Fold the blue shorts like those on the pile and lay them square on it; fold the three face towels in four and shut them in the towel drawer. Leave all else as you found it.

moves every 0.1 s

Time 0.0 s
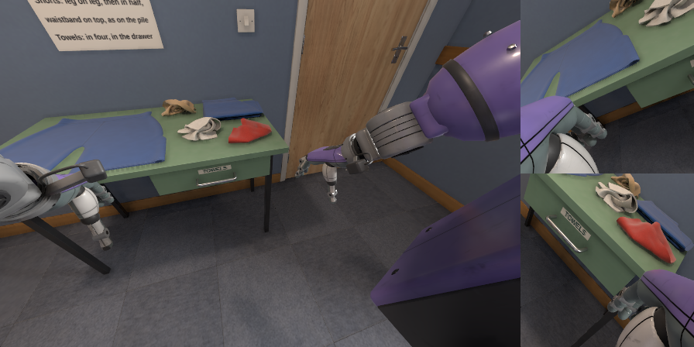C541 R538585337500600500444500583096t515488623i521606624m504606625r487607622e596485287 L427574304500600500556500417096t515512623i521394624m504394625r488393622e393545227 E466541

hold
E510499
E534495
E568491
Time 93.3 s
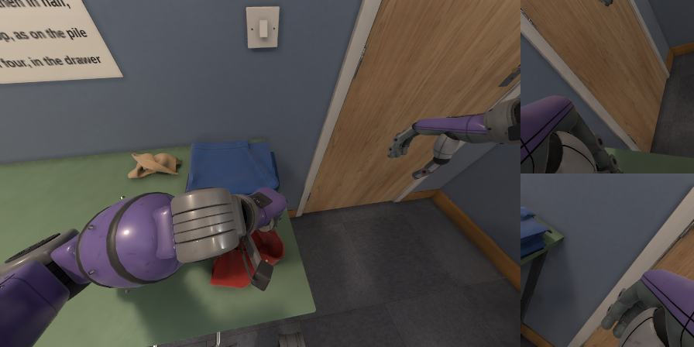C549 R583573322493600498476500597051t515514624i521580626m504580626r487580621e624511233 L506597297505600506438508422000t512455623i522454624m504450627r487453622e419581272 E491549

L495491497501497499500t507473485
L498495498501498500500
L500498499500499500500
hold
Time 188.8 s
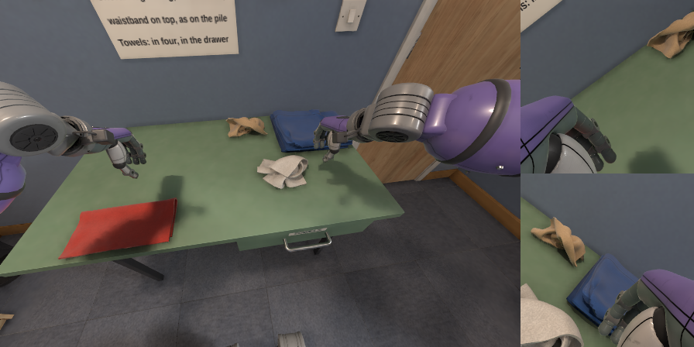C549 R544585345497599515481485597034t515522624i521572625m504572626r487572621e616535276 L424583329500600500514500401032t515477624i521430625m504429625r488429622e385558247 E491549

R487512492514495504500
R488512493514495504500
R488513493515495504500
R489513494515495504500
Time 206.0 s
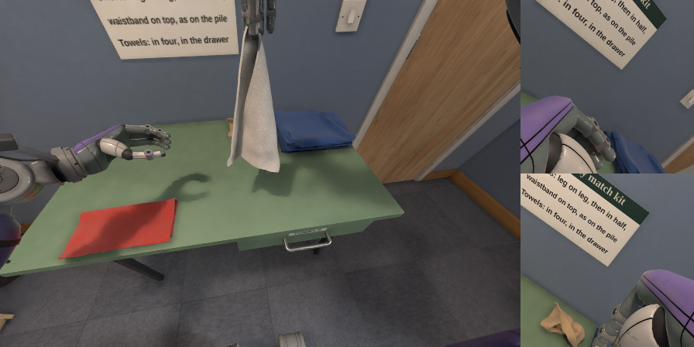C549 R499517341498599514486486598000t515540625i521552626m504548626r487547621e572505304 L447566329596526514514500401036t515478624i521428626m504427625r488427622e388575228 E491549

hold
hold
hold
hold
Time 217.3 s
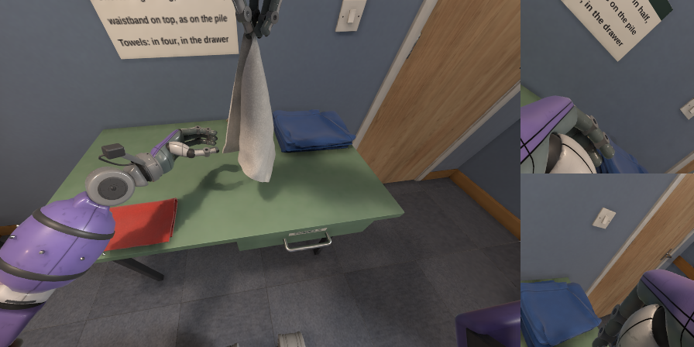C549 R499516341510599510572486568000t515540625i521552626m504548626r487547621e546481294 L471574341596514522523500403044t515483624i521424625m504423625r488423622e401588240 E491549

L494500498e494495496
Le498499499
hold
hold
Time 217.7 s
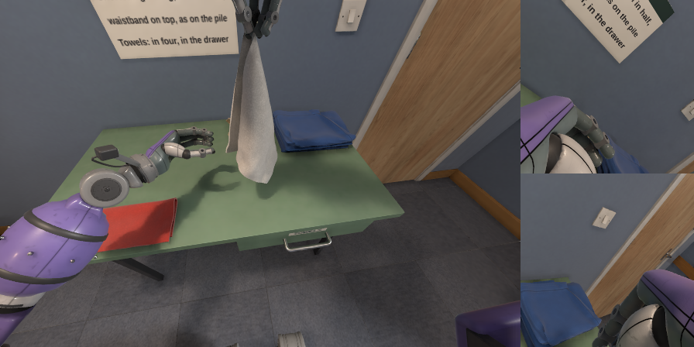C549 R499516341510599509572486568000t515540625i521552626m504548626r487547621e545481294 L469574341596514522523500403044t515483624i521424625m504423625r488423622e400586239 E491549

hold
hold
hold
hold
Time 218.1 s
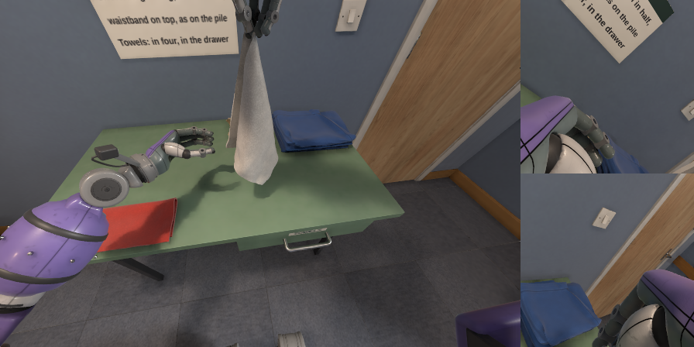C549 R499516340510599510572486568000t515540625i521552626m504548626r487547621e545481294 L469573341596514522523500403044t515483624i521424625m504423625r488423622e400586239 E491549

hold
hold
hold
hold
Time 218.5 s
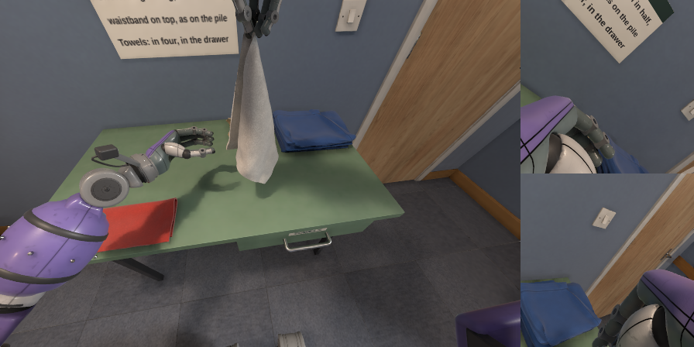C549 R499516340510599510572486568000t515540625i521552626m504548626r487547621e545481294 L469573341596514522523500403044t515483624i521424625m504423625r488423622e400586239 E491549

hold
hold
hold
hold
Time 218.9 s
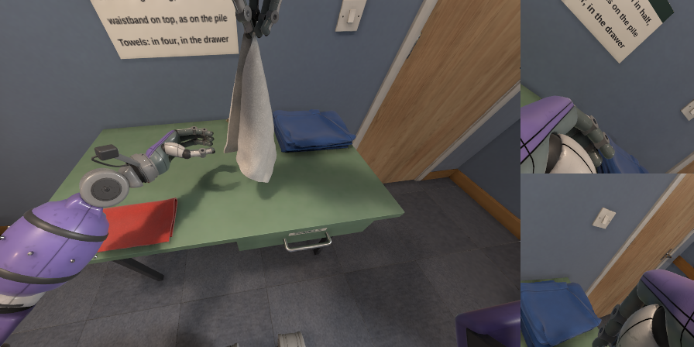C549 R499516340510599510572486568000t515540625i521552626m504548626r487547621e545481294 L469573341596514522523500403044t515483624i521424625m504423625r488423622e400586239 E491549

hold
hold
hold
hold
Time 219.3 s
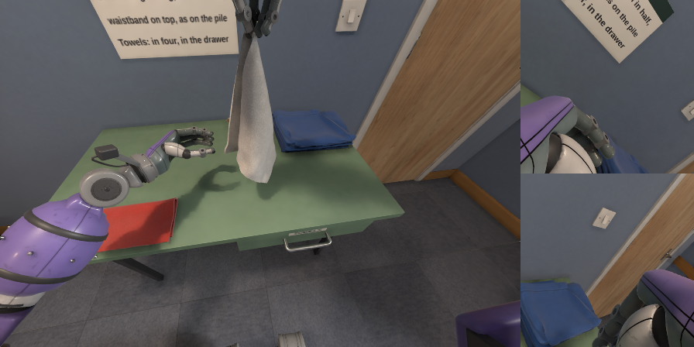C549 R499516340510599510572486568000t515540625i521552626m504548626r487547621e545481294 L469573341596514522523500403044t515483624i521424625m504423625r488423622e400586239 E491549

hold
hold
hold
hold
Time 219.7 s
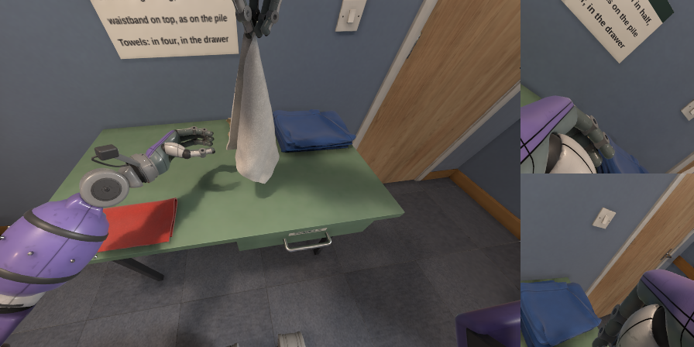C549 R499516340510599510572486568000t515540625i521552626m504548626r487547621e545481294 L469574341596514522523500403044t515483624i521424625m504423625r488423622e400586239 E491549

hold
hold
L503500499t500499500i500501500m500501500r500501500
L506500498500501500500t500498500m500500501r500503500
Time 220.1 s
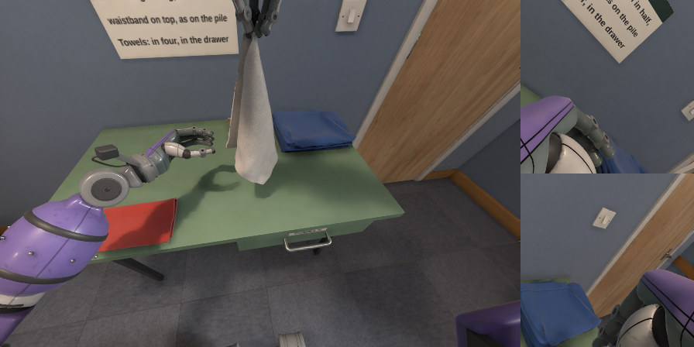C549 R499516340510599510572486568000t515540625i521552626m504548626r487547621e545481294 L469573341596514522523500403044t515483624i521424625m504423625r488423622e400587240 E491549

L509500498500502500500t501492499i500504500m500502500
L512500498500503501500t500499500i499500500m500501500
L513500499t500493499i500504499m500503499
L513500500500501501500t500502501i500500501m500502500
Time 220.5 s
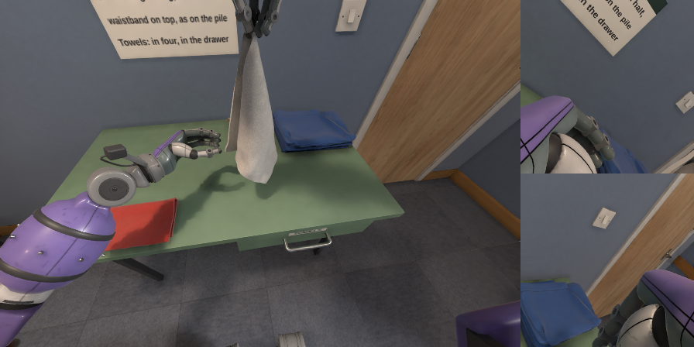C549 R499516340510599510572486568000t515540625i521552626m504548626r487547621e545481294 L474574340597515519520500402038t515478624i521426625m504425625r488426622e402588241 E491549

L513500501t500497500i500502500m500501500
L513500502500500501500t500503501i500499501
L513500502t500502500
L513500502i500499500
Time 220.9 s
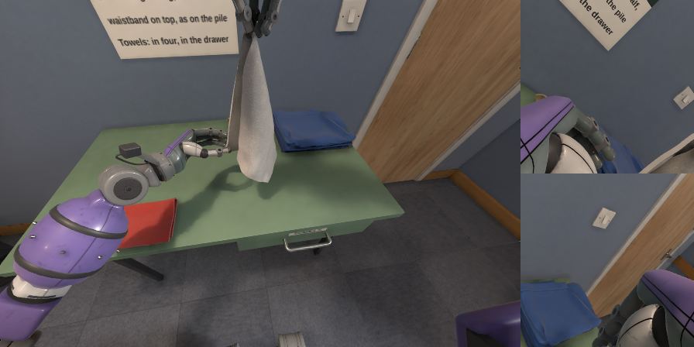C549 R499516340511599510572486568000t515540625i521552626m504548626r487547621e545481294 L480574340597517519519500402037t515478624i521427626m504426625r488426622e406590244 E491549

L510500501
L507500501500500501500
hold
L501500500
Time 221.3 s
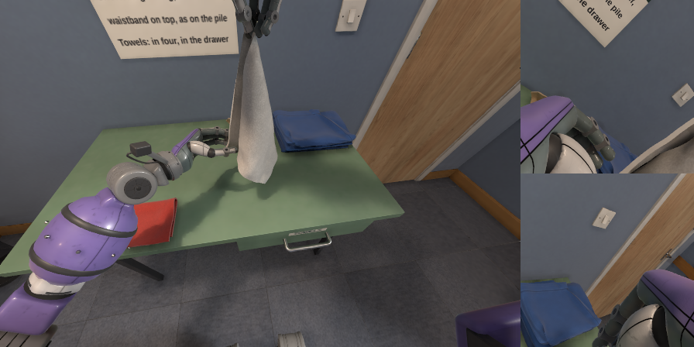C549 R499516340510599510572486568000t515540625i521552626m504548626r487547621e545481294 L483574341597517519519500402038t515480624i521427625m504426625r488426622e408592245 E491549

hold
hold
hold
hold
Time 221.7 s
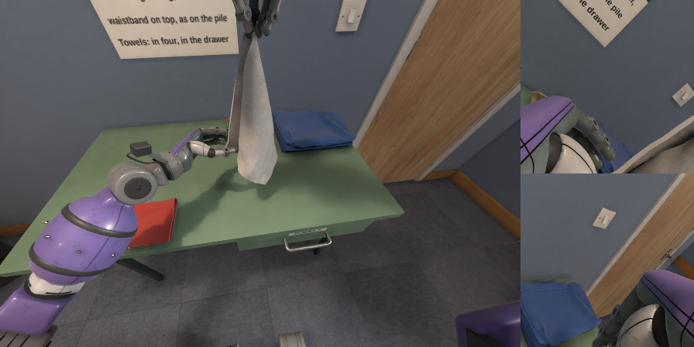C549 R499516340510599510572486568000t515540625i521552626m504548626r487547621e545481294 L483574341597517519519500402038t515480624i521427625m504426625r488426622e408592245 E491549

Lt500495500i500505500m500505500r500505500
hold
Li500505500r500505500
Lt500496500i500505500m500505500r500505500
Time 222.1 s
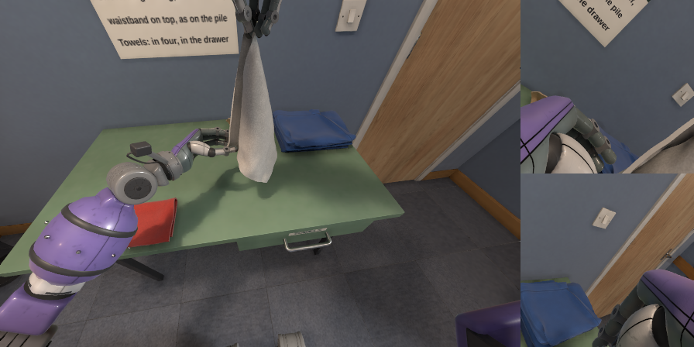C549 R499516340510599510572486568000t515540625i521552626m504548626r487547621e545481294 L483574341597517519519500402029t515475624i521431625m504431625r488431622e408592245 E491549

Lt500496500i500505500m500505500r500505500
Li500505500m500505500r500505500
Lt500496500i500505500m500505500r500505500
Lt500496500i500505500m500505500r500505500
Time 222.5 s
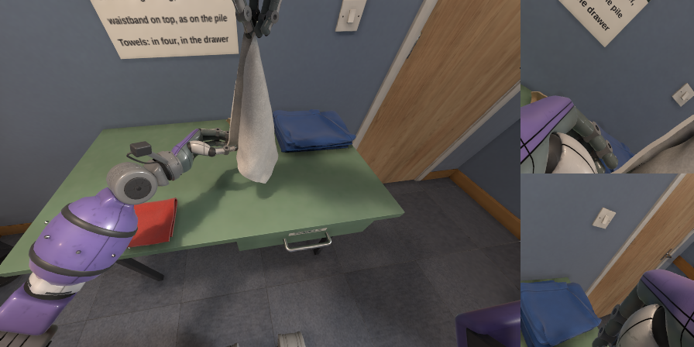C549 R499516341510599510572486568000t515540625i521552626m504548626r487547621e545481294 L483574341597517519519500402020t515472624i521437625m504436625r488437622e408592245 E491549

Lt500496500i500505500m500505500r500505500
Lt500496500i500506500m500505500r500505500
Lt500496500i500506500m500505500r500505500
Lt500496500i500506500m500505500r500505500
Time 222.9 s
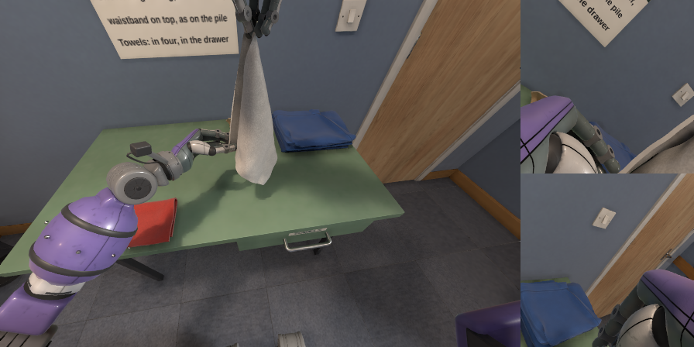C549 R499516341510599510572486568000t515540625i521552626m504548626r487547621e545481294 L483574341597517519519500402008t515467624i521444626m504443625r488443622e408592245 E491549

Lt500496500i500506500m500505500r500505500
Lt500495500i500506499m500505500r500505500
Lt500495500i500507498m500505500r500505500
Lt500494500m500505500r500506500
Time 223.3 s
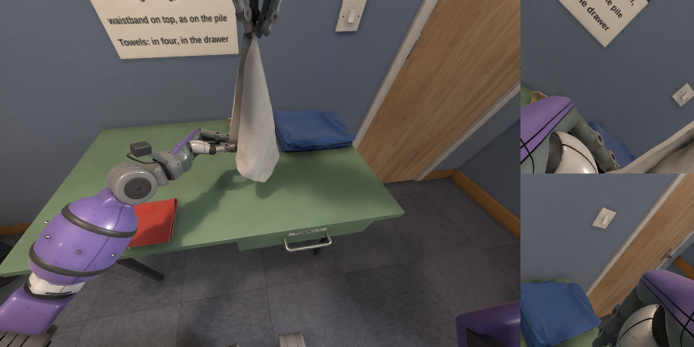C549 R499516340510599510572486568000t515540625i521552626m504548626r487547621e545481294 L483574341597517519519500402001t515464625i521448626m504448626r487449622e408592245 E491549

Lt500497499i500503499m500501499
Lt501489496i499508497m500503498
Lt501482494i498512496m500505497
Lt502478492i498514494m501507497
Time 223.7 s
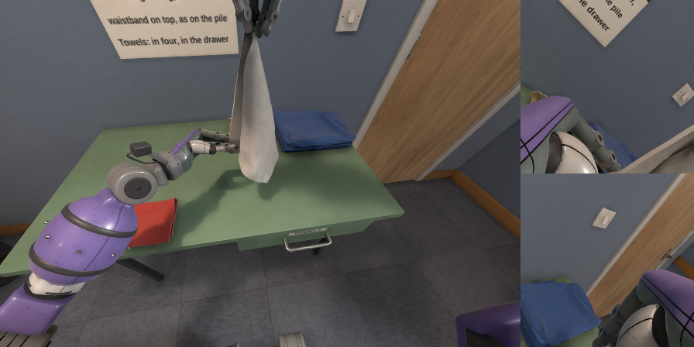C549 R499516340510599510572486568000t515540625i521552626m504548626r487547621e545481294 L483574341597517519519500402000t515464625i521448626m504450625r487453622e408592245 E491549

hold
hold
hold
hold
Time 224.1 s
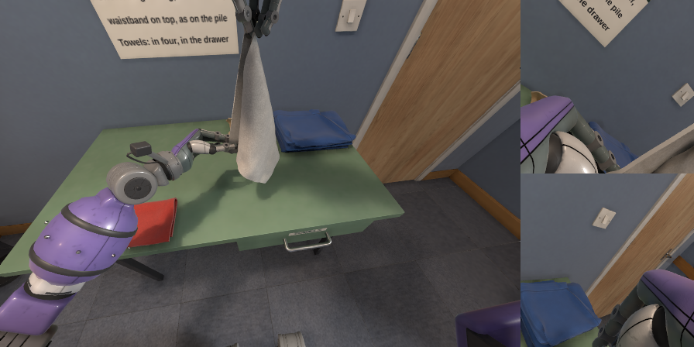C549 R499516340510599510572486568000t515540625i521552626m504548626r487547621e545481294 L483574341597517519519500402000t514463625i520448626m505451625r487453622e408592245 E491549

hold
hold
hold
hold
hold
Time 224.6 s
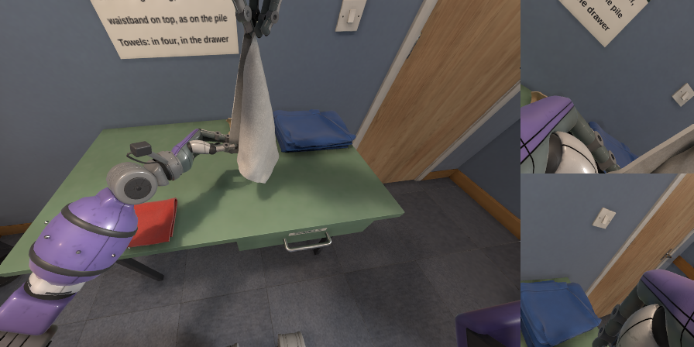C549 R499516340510599510572486568000t515540625i521552626m504548626r487547621e545481294 L483574341597517519519500402000t514463625i520448626m505451625r487453622e408592245 E491549

hold
hold
hold
hold
hold
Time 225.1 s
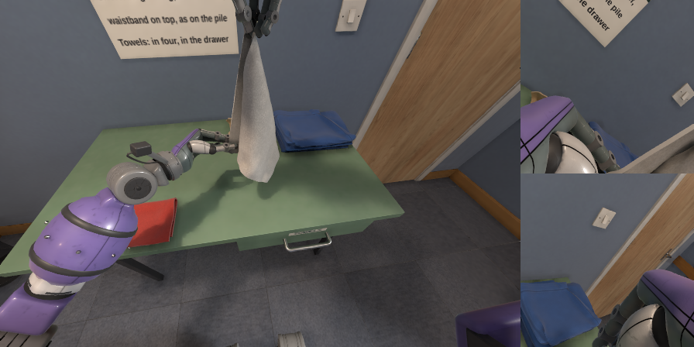C549 R499516340510599510572486568000t515540625i521552626m504548626r487547621e545481294 L483574341597517519519500402000t514463625i520448626m505451625r487453622e408592245 E491549

hold
hold
hold
R502501499501497501500 L496497498499500502500
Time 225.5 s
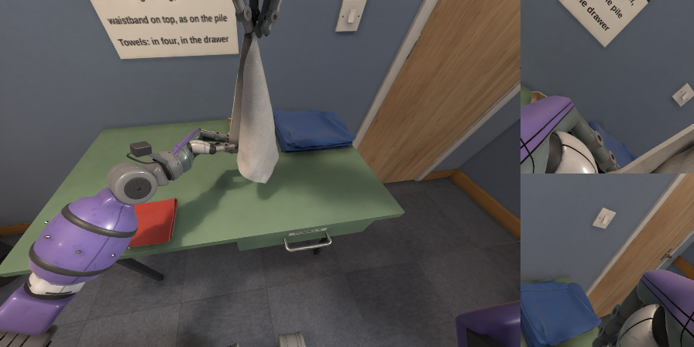C549 R499516340510599510572486568000t515540625i521552626m504548626r487547621e545481294 L483574341597517519519500402000t514463625i520448626m505451625r487453622e408592245 E491549

R505503499501494502500e517497498 L492493496499500505500
R508505498502490504500 L488489494498500507500
R510507497502488505500 L485486492498500509500
R511508497502486505500 L483483491498501511500
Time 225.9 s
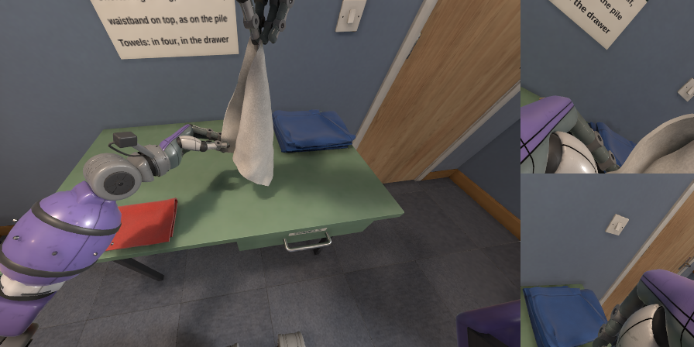C549 R501519340504599513563487576000t515540625i521552626m504548626r487547621e556481293 L478570338594528519519500402000t514463625i520448626m505450625r487453622e403587245 E491549

R511508497502486505500 L483483492498501512500
R510508496501486506500 L484483492498501512500
R510509496501487506500 L486483492497501512500
R510509496501487506500 L487483492497501512500
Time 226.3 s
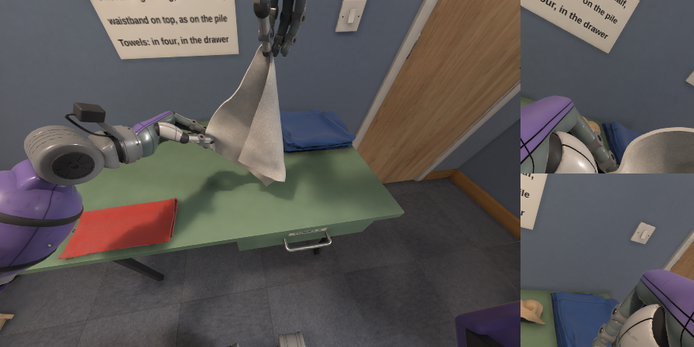C549 R505522338493598516547489588000t515540625i521552626m504548626r487547621e571486293 L471563335588545516518500402000t514463625i520448626m505450625r487453622e395578247 E491549

R509509497501487506500e533522502 L488482492498501513500
R509509497500487507500e532525502 L489481493498501514500
R508510497500487507500e531526501 L490482493497501513500
R508509497500487507500e529528500 L491482493497501513500
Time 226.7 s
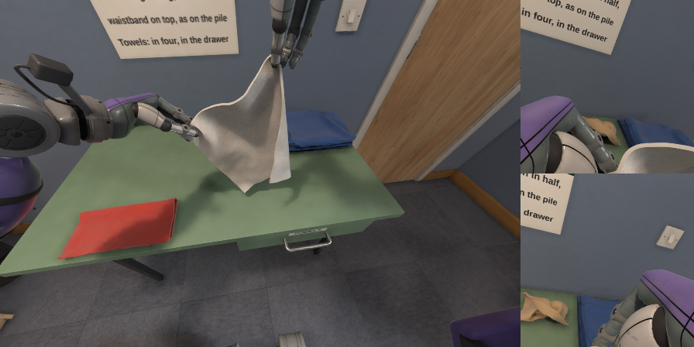C549 R509526337480597515529492595000t515540625i521552626m504548626r487547621e585495293 L465556331578562514517500402000t514463625i520448626m505450625r487453622e390567251 E491549

R508510497499487507500 L491481493498501514500
R508510497499487507500 L492481494498501514500
R508510497499487507500 L493480493497501515500
R507510497498487507500 L494480493497501515500
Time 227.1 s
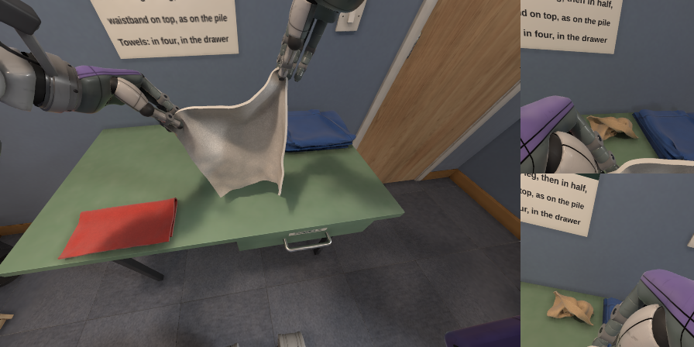C549 R512530335468594508511495599000t515540625i521552626m504548626r487547621e597506291 L461548328563577510516500401000t514463625i520448626m505450625r487453622e389557258 E491549

R506510497497487508500 L494481494497501515500
R506511497497488508500 L495481495498501515500
R506510497498488507500 L497481495498501514500
R505508498498490506500 L498484495498501512500
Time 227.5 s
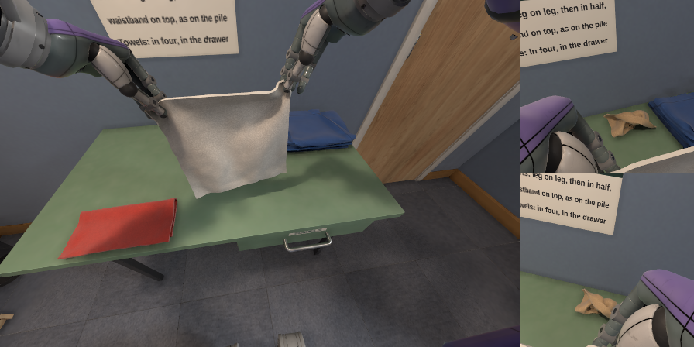C549 R514535333457590498492498600000t515540625i521552626m504548626r487547621e605514286 L458540325544589507515500401000t514463625i520448626m505450625r487453622e392547267 E491549

R503506499498494504500 L498490497498501508500
R501503499498497502500 L499495499499501504500
L499498500
hold
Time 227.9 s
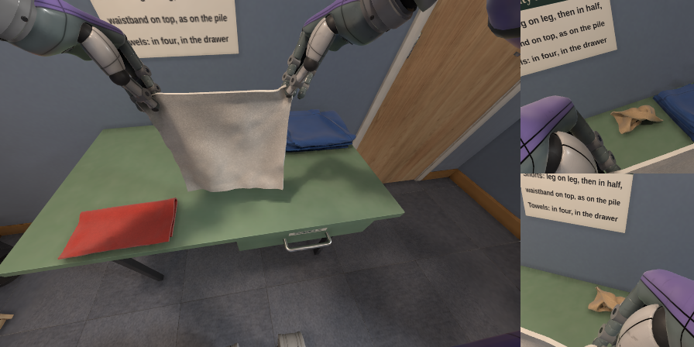C549 R514536333454588493486500599000t515540625i521552626m504548626r487547621e608517284 L457537324537593505514500401000t514463625i520448626m505450626r487453622e393543269 E491549

hold
hold
hold
hold
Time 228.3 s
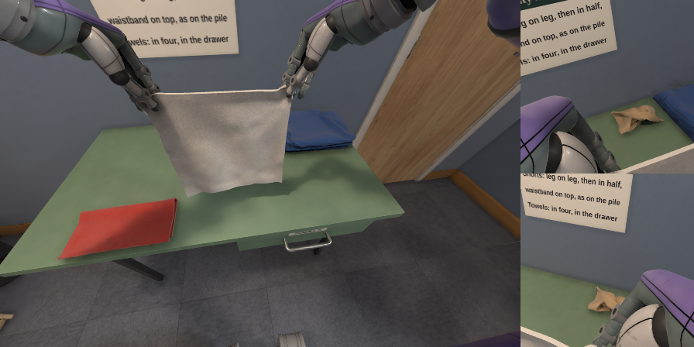C549 R515536333454588493486500599000t515540625i521552626m504548626r487547621e608517284 L457537325537593505514500401000t514463625i520448626m505450626r487453622e393543269 E491549

hold
hold
hold
hold
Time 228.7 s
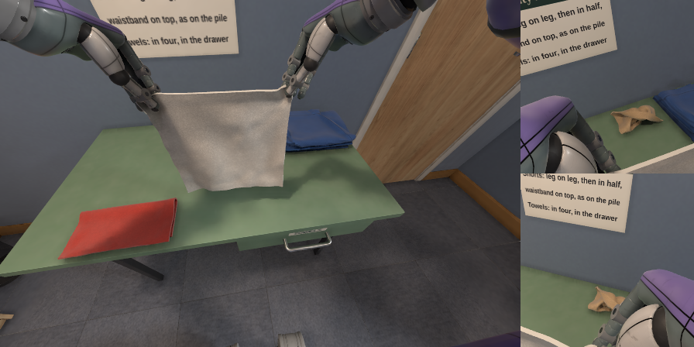C549 R514536333454588493486500599000t515540625i521552626m504548626r487547621e608517284 L457537325537593505514500401000t514463625i520448626m505450626r487453622e393543269 E491549

hold
hold
hold
hold
